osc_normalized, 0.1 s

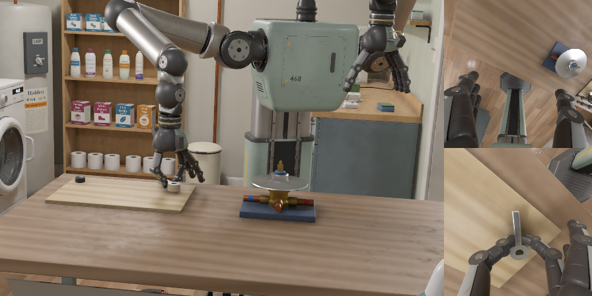R 338 -479 913, -1 1 -100, -34 94 1, 5, tips 0 -12 144, 23 87 141, 0 11 146, -23 86 141. L 517 0 1192, 0 0 -100, 0 -100 0, 126, tips 0 76 145, 23 -74 147, 0 -74 147, -23 -74 147. Base. Camera 1984 -813 1393, -94 27 -22, 27 96 4

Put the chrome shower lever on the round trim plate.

[0.040, 0.065, 0.060, 0.001, 0.003, -0.051, 1.00, 0.000, 0.000, 0.000, 0.000, -0.011, 0.005, 0.000, 0.000, 0.000, 0.000, -0.014, 0.005, 0.000, 0.000, 0.000, 0.000, 0.000, 0.000, -1.00, 0.000, 0.000, 0.000, 0.000, 0.000, 0.000, 0.000, 0.000, 0.000, 0.000, 0.000, 0.000, 0.000, 0.000, 0.000]
